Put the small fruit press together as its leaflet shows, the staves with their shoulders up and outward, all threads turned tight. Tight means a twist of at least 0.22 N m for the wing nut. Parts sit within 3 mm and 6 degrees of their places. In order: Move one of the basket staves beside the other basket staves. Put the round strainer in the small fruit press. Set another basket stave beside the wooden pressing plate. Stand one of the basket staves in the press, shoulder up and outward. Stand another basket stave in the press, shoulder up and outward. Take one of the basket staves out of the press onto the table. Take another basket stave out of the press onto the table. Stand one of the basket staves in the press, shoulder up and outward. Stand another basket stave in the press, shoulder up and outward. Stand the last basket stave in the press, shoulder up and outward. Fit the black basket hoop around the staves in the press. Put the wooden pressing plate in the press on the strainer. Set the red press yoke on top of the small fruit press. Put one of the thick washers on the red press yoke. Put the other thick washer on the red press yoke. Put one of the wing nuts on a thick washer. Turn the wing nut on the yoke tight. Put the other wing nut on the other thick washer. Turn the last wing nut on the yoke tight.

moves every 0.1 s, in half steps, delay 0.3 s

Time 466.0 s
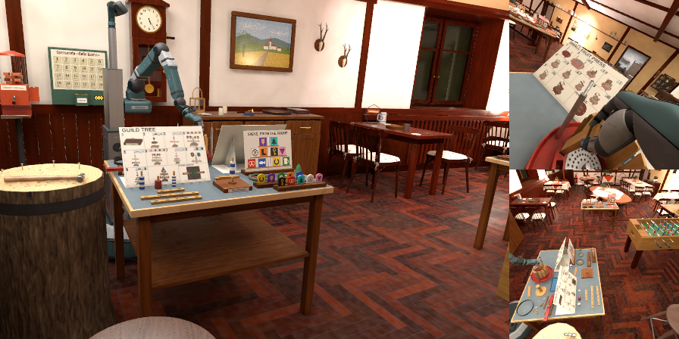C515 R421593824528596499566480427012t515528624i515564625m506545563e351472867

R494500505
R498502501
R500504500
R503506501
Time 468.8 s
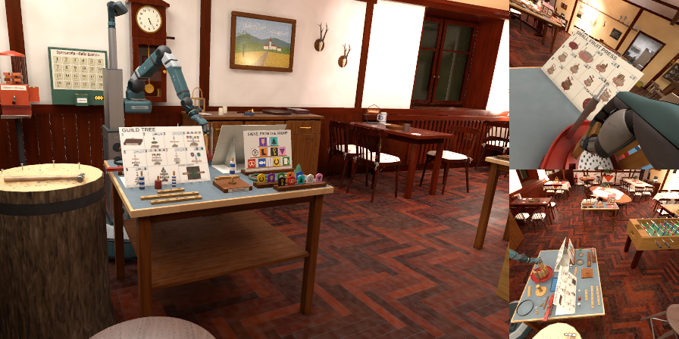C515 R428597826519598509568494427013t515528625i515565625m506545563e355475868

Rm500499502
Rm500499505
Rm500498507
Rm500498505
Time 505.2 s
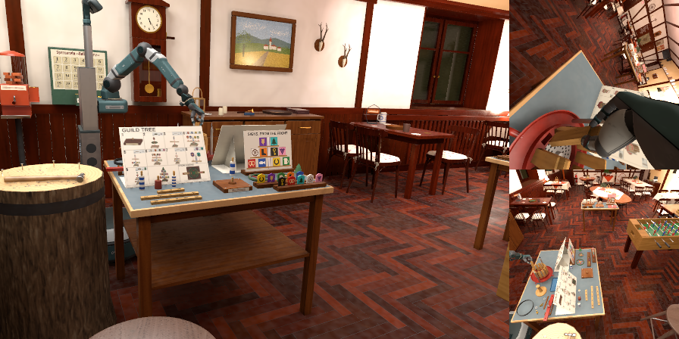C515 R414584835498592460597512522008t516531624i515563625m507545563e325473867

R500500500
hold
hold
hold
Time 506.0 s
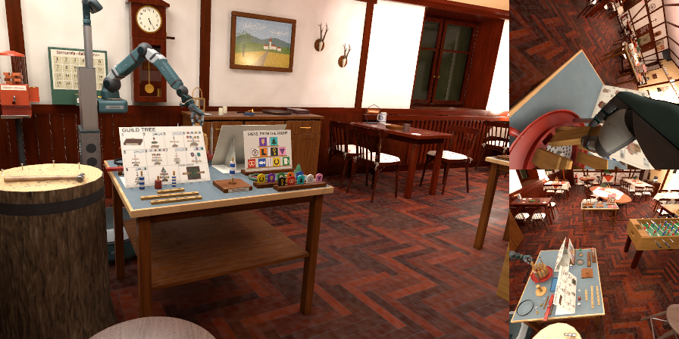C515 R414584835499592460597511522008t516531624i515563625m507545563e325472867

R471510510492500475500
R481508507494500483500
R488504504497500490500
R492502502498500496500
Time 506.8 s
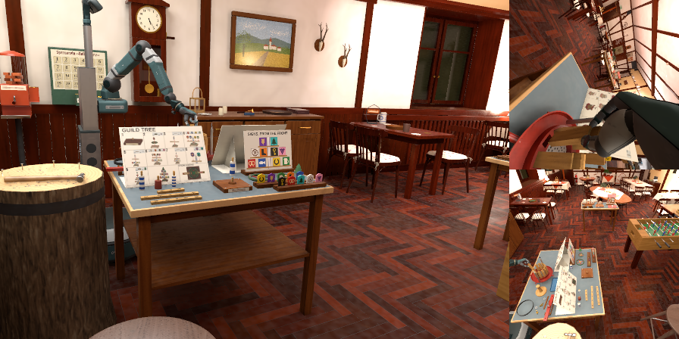C515 R406587838522585453597487522008t516531624i515563625m507545563e322469868

hold
R499512498498500496500
R498524496496500493500
R498528496498502492500
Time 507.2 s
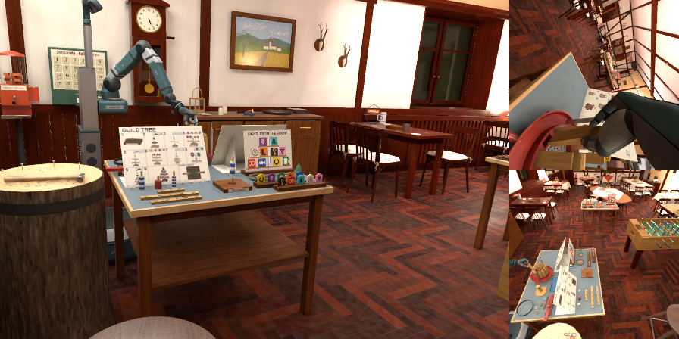C515 R406587838522585453597487522008t516531624i515563625m507545563e322469868

R500524496498502492500
R502518495
R505514493
R504508496
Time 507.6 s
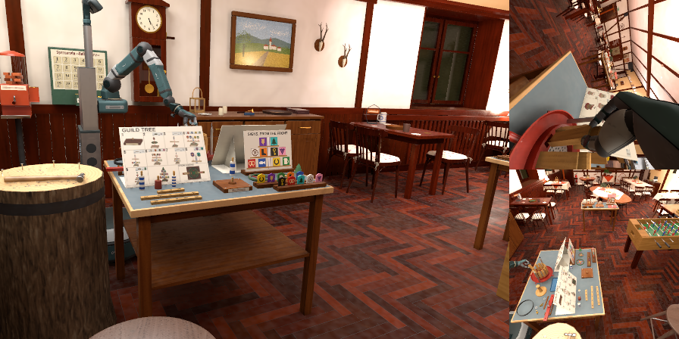C515 R406592837526584451596483521008t516531624i515563625m507545563e326473867

hold
R495500503
R489500505
R491502504
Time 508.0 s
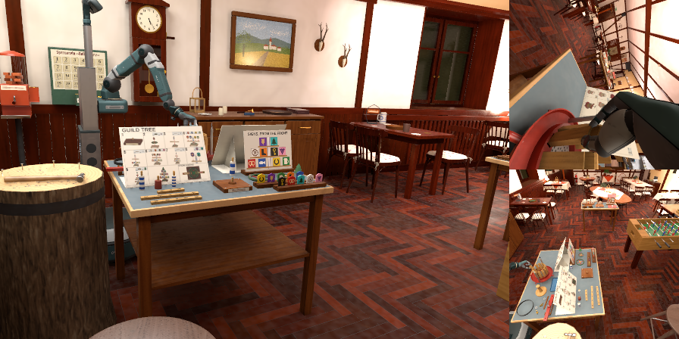C515 R407594836527583451596482521008t516531624i515563625m507545563e327475866

R496504502
R500506500
R503504496
R507502488498500505500
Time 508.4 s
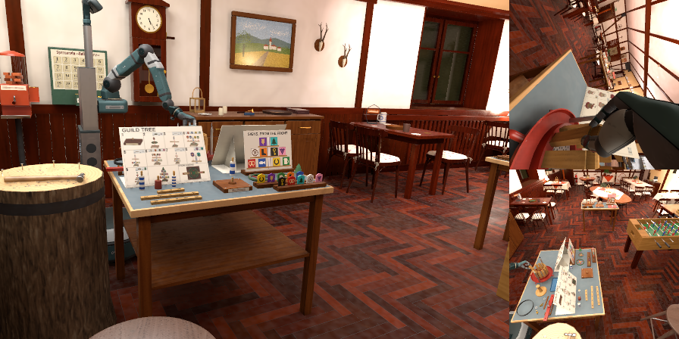C515 R405594837527583451596481521008t516531624i515563625m507545563e327475866

R514502480499500512500
R517504480501500511500
R513504487503500510500
R509504491501500506500
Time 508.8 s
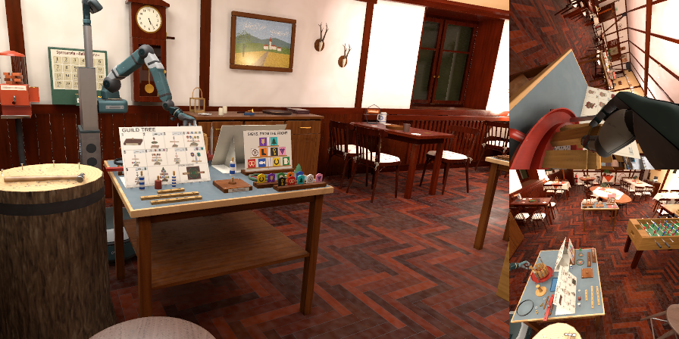C515 R406595835525583450596484521008t516531624i515563625m507545563e327476865

hold
R503500496501500502500
hold
hold
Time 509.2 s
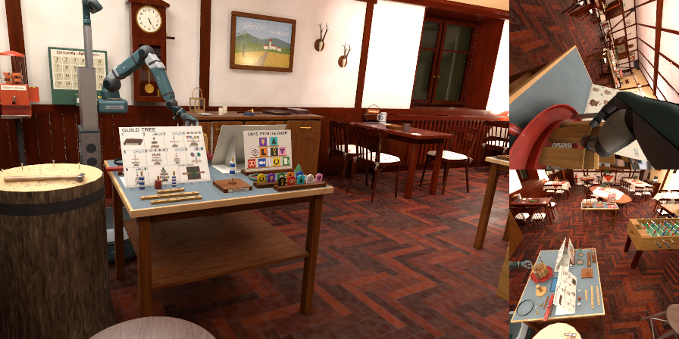C515 R409596833520585451597490521009t515530624i515564625m507545563e328477864

hold
hold
hold
R499500498
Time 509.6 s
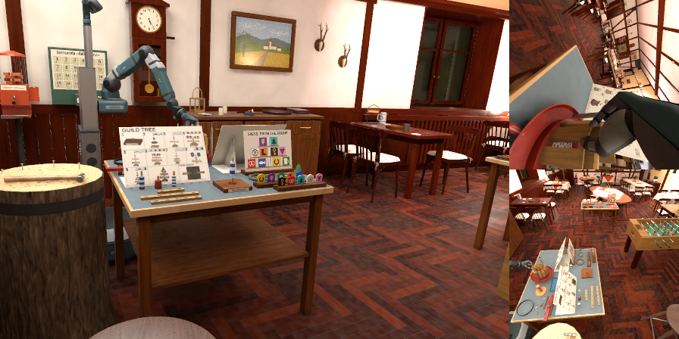C515 R409596833519585451597491521010t515530624i515564625m507545563e328477864

hold
hold
hold
R504502498500500504500
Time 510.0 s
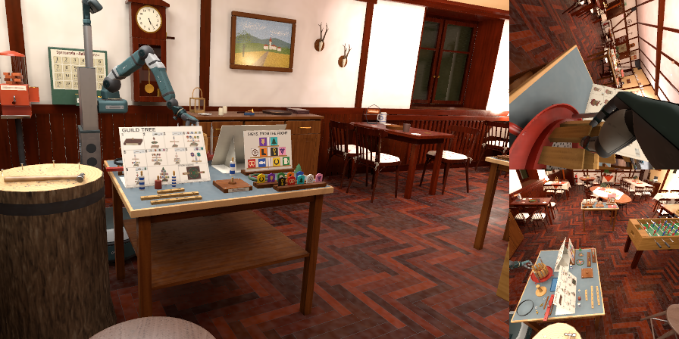C515 R409596832519585451597491521010t515530624i515564625m507545563e328477864

R507502496503500510500
R507500496503500510500
R505498497504500507500t501515496i502486496m500500499
R502498499503500505500t500505499i501495499m500500499
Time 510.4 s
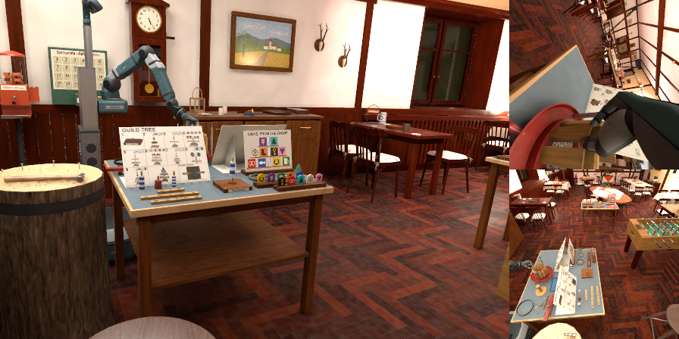C515 R409596832517586452597493521010t515530624i515564625m507545563e328477864

Rt500499500i500501500m500500501
R500500500t500497500i500503500m500500501
Rt500497500i500503500
hold
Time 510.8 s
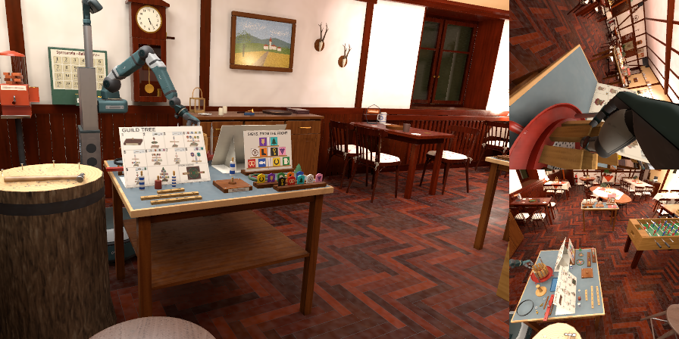C515 R410596832512588453598497521011t515528624i515565625m507545563e328477864

Rm500500501
Rt500499500m500499505
Rm500499507
Rm500498505
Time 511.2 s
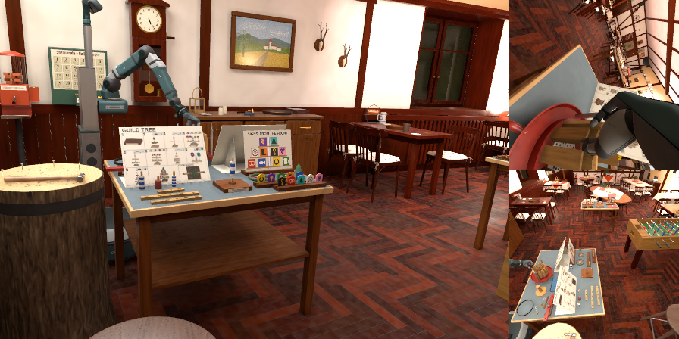C515 R410596832512588453598497521016t515526624i515568625m507545564e328477864

Rm500498504
Rm500499503
hold
hold
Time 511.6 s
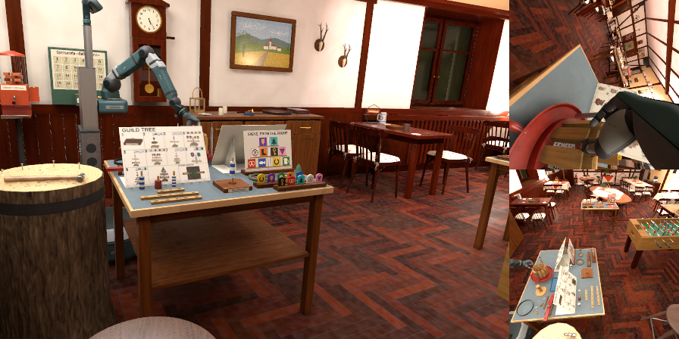C515 R410596832512588453598497521016t515525624i515569626m507543570e328477864

Rm500501501
R500498500t500499500i500501500m500501501
R499482503
R500464504t500498500i500502500m500501501
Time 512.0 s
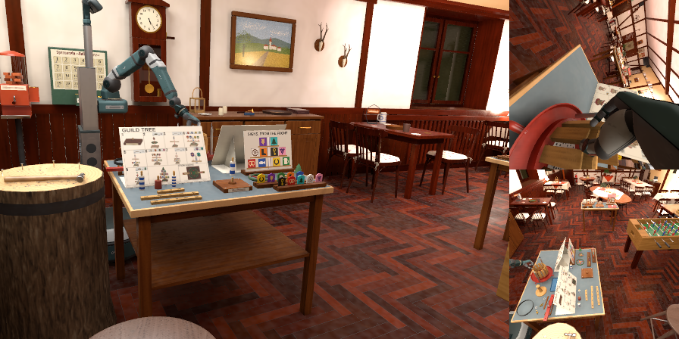C515 R410596832512588453598497521015t515525624i515569626m507542572e328477864

R500454504
R497456504
R498472501
R500490500
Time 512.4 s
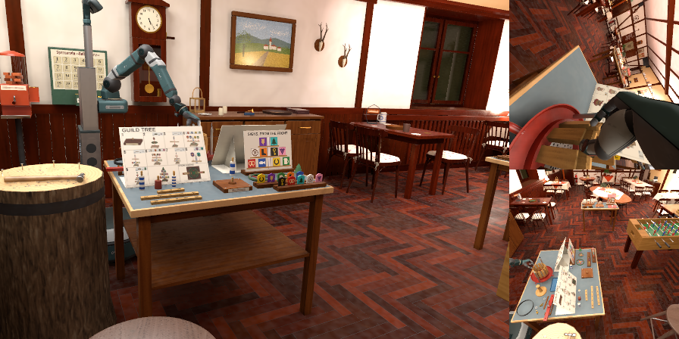C515 R410591833513588453598497521018t515524624i515570626m507543574e325473866

hold
hold
hold
Rt500498501i499503501
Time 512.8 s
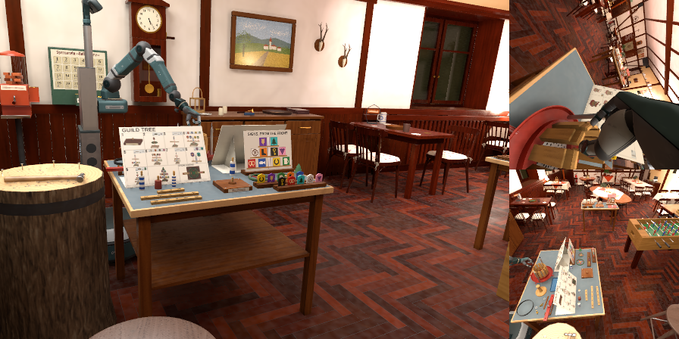C515 R410586833513588454598497521019t515523624i515571626m507543574e323471866

Rt500488502i499514502
Rt500476501i499526500
Rt501470498i501529497
Rt501475496i501522496
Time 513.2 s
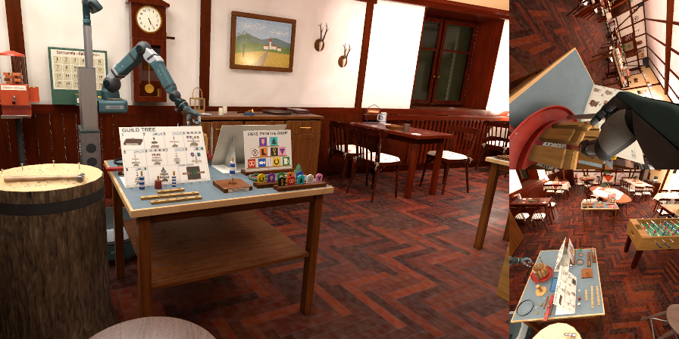C515 R410586833513588454598497521021t515522625i515573626m507543574e323471866

hold
hold
Rt500497500
hold
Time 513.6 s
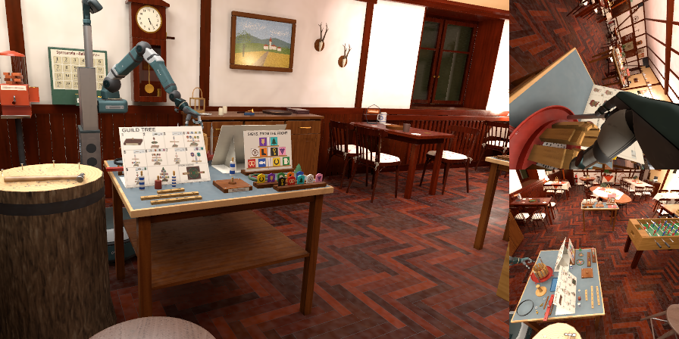C515 R410586833513588454598497521067t515492624i515604624m507544574e323471866

hold
hold
hold
R480492486503506501500t500503501i500498501
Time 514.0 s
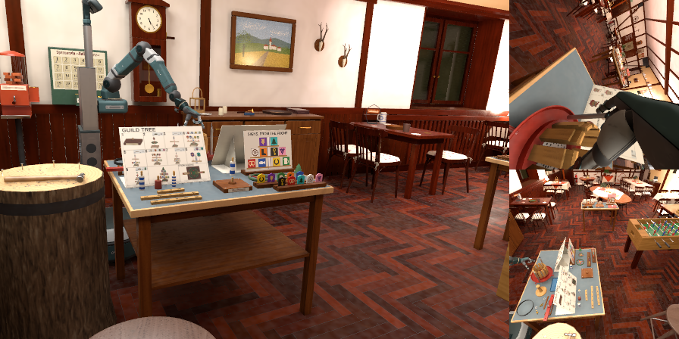C515 R410586833513588454598497521072t515487623i515606624m507544574e323471866

R459486471506514499500t500506502i500495502
R447482464511520499500
R443486461513522498500t500507501i500496501
R443492461513524498500t500503501i500497501
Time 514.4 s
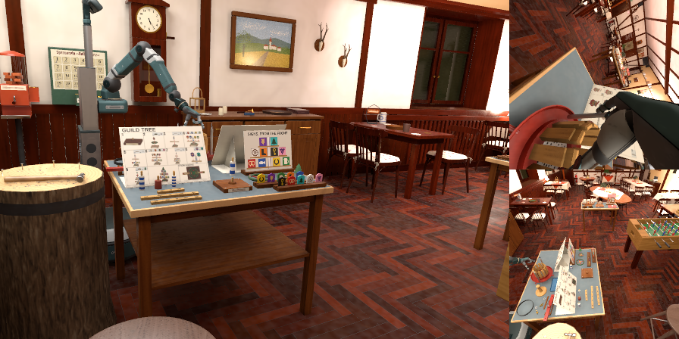C515 R407585831511588454598497518071t515489623i515605624m507544574e321469865

R443496461511522499500t500504501i500495501
R444502463511522499500t500502499i500495500
R447508464511522499500t500508499i500492499
R447518466511522499500t500501500i500499500
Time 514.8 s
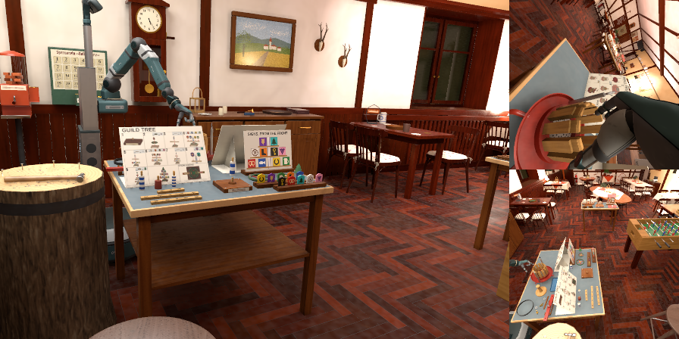C515 R395583823505592461600495501062t515495625i515600626m507544574e315464862

R448526468511524499500t500501499i500499499
R451534468513524498500t500503499i500495496
R454542469510522497500
R455548471510522497500t500507495i500494493
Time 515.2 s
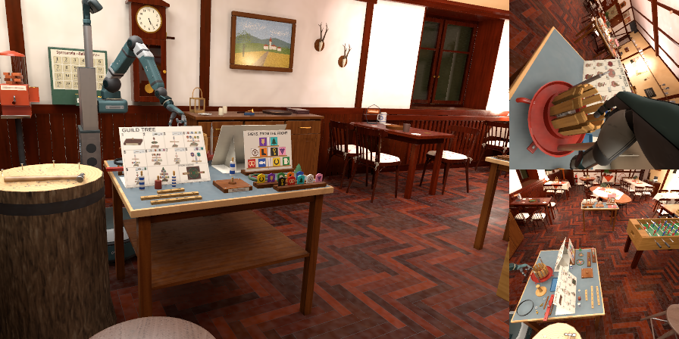C515 R384586816500595468599495484054t515500625i515594626m507544574e312464858

R455552471510522497500t500506493i500495493
R454554469510522497500i500496492
R454552469510522497500t499504491i500496492
R454550469510524497500t499505491i500496493
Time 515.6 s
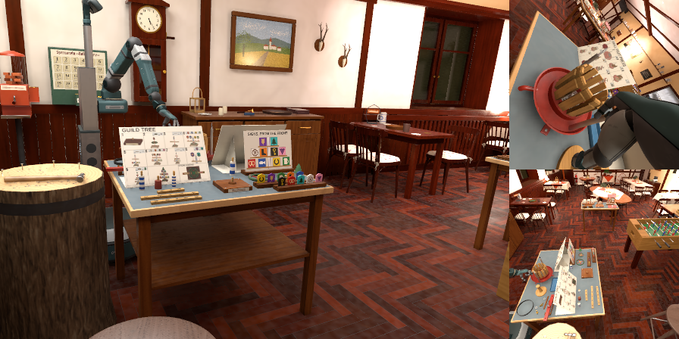C515 R374595811497597477594495467044t516506622i515586620m507544574e313468852

R454550469509524496500t500505492i501495494
R454550469509524496500t501505494i501495497
R452550470509524496500t501504496i501496498
R452550470509524496500t501504498i501495500
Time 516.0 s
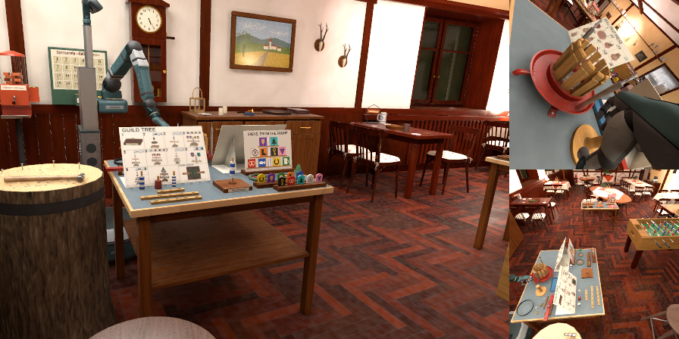C515 R365607804496599485587496451034t515512612i515580610m507544574e314475844

R452550470509524496500t501509499i500495500
R450550471509524496500t500505499i500495500
R450548471509524496500t500504500i500495500
R455542476507522496500t500501500i500495500
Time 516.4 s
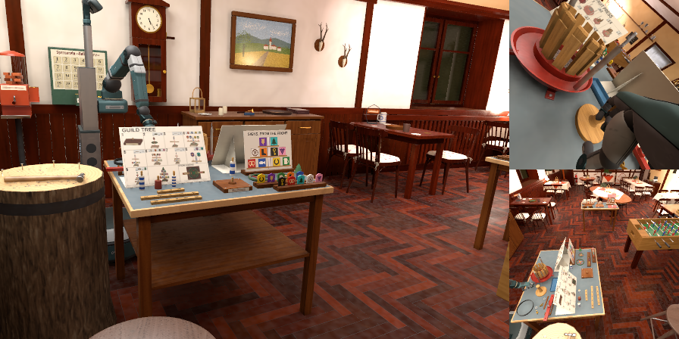C515 R355618798497600493577497436026t516517607i517574608m507544574e314483835

R464532482505516497500i500496500
R479518488502510499500t500502500i500498500
R491506495t501504500
Rt500501499i500499499
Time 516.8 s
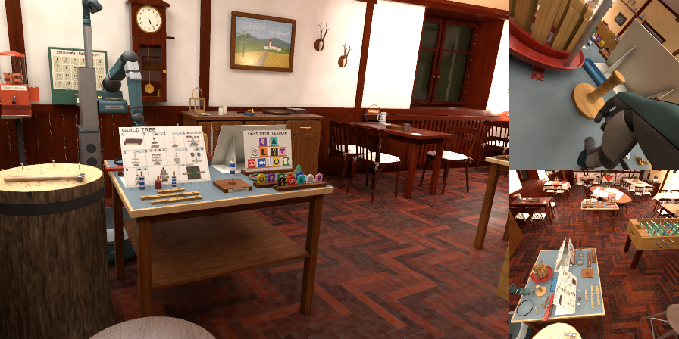C515 R346628793499600499565500424018t516523607i517568608m507544574e312490828

R498500501500500500500t501504498i501495498m500500499
Rt500501499i500498499m499500500 B499500500
R500500500t501504499i501496499m500500498 B491500501
Rt500500501i499503501m500500501 B476500502
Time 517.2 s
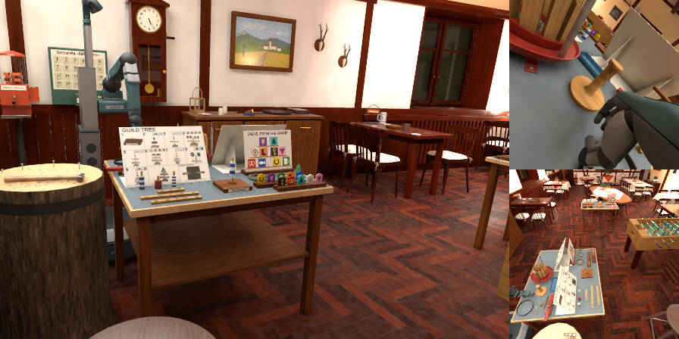C515 R344629792500600500562500422014t517525606i517566607m507544574e311490827

Rm500500501 B460500504
Ri499503501 B451500505
B450500505
B456500505
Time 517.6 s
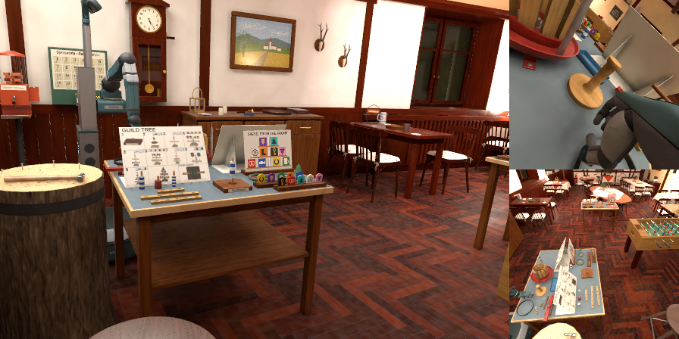C515 R339629790500600500563500422011t517528606i518564607m507543573e303490823

B469500504
B485500502
hold
hold
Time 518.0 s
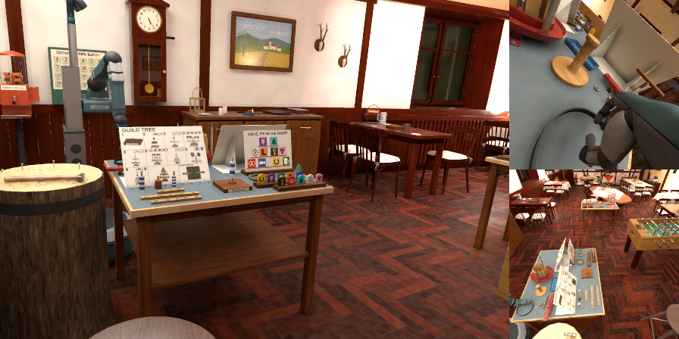C515 R322629782500600500564500423013t517527606i517566607m506543574e288490816

hold
hold
hold
hold
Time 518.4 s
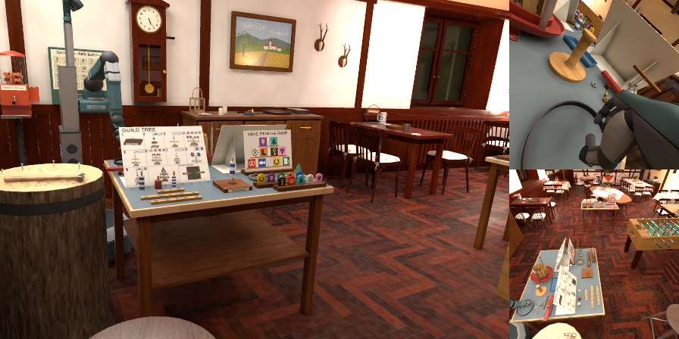C515 R321629781500600500564500423013t517527606i517566607m506543574e287490815

R513500487
R526500472
R535500463
R539500461500498500500
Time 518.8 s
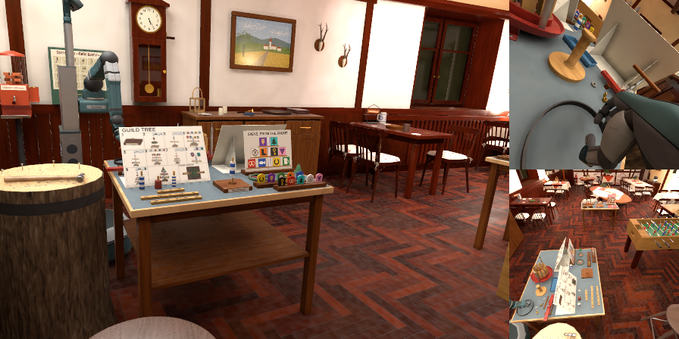C515 R321629781500600500564500423013t517527606i517566607m506543574e287491815

R531500469
R521498479
R512498488
R507500492
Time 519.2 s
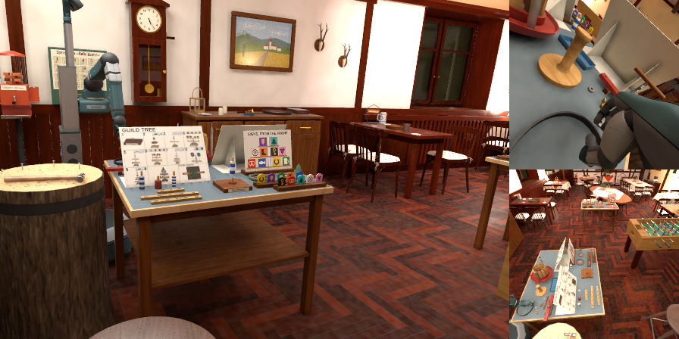C515 R328629773500600500565500424013t517527606i517566607m506543574e289494815

hold
R502500499
hold
hold
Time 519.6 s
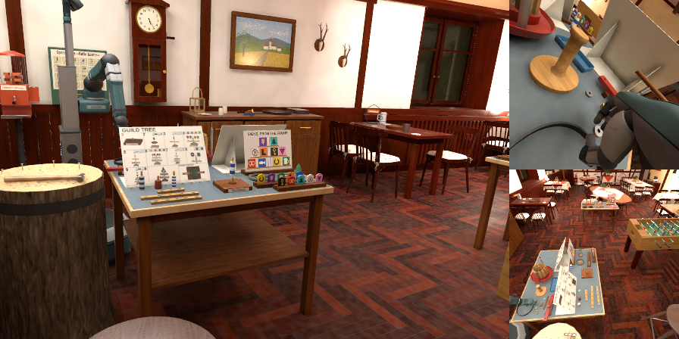C515 R331629770500600500565500424013t517527606i517566607m506543574e289494814

hold
hold
hold
hold
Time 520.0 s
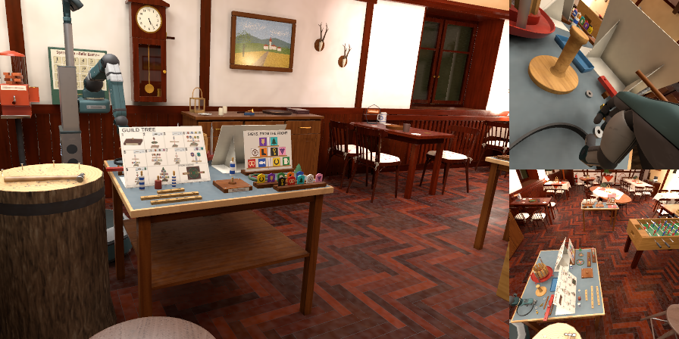C515 R331629770500600500565500424013t517527606i517566607m506543574e289494814

hold
R499518503
R499536503
R500542500
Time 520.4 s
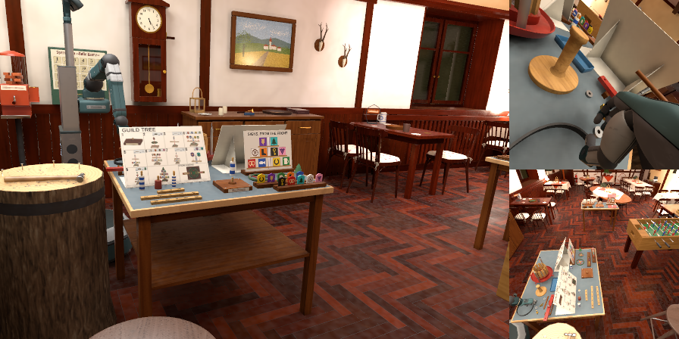C515 R331629770500600500565500424013t517527606i517566607m506543574e289494814

R500536500
R500520500
R500506500
hold
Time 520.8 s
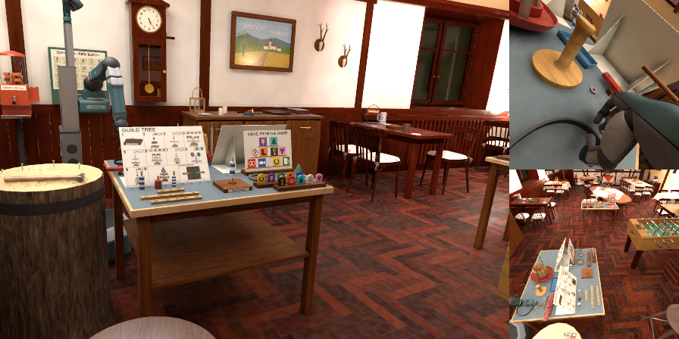C515 R331636771500600500565500424013t517527606i517566607m506543574e291501812

Rt501505500i501495500
hold
hold
Ri500495500
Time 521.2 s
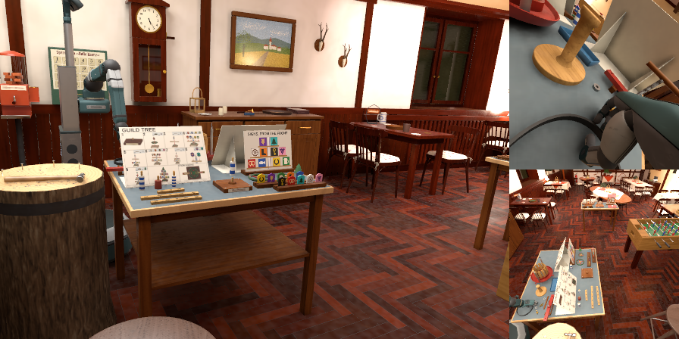C515 R331638771500600500565500424012t517527606i517566607m506543574e291502812

Rt500501500i500495500
Rt499502500
Rt500503500i501495500
Rt500503500i501495500
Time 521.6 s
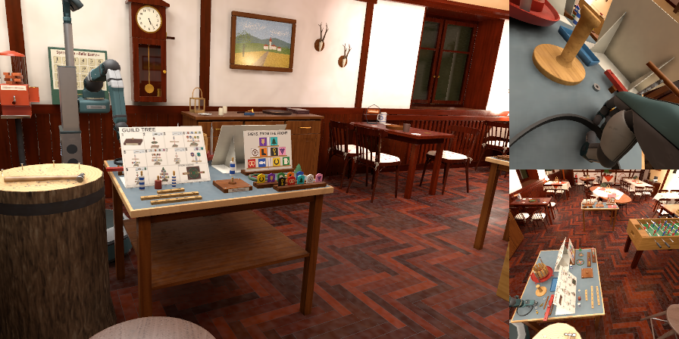C515 R331638771500600500565500424004t518532606i518560608m506543574e291502812

Rt500503500
Rt500503500i500501500
Rt500503500
Rt500503500
